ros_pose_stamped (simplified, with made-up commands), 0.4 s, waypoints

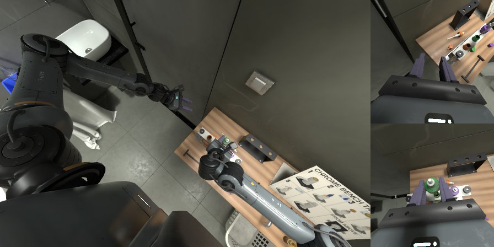R 424 -25 1163, 77 -2 -64, -3 -100 0, 34. L 468 239 1114, 47 -57 -67, -77 -64 0, 38. Base. Camera 200 34 1815, 24 21 -95, 66 -76 0
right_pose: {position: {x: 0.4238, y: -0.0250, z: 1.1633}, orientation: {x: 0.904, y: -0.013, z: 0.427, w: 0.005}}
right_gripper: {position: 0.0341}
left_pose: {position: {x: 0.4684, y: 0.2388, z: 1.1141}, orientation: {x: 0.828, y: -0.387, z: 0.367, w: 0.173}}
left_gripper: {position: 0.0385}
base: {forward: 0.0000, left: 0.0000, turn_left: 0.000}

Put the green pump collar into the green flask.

right_pose: {position: {x: 0.4243, y: -0.0252, z: 1.1047}, orientation: {x: 0.904, y: -0.012, z: 0.426, w: 0.004}}
right_gripper: {position: 0.0265}
left_pose: {position: {x: 0.4685, y: 0.2388, z: 1.1141}, orientation: {x: 0.828, y: -0.387, z: 0.367, w: 0.173}}
base: {forward: 0.0001, left: 0.0000, turn_left: 0.000}
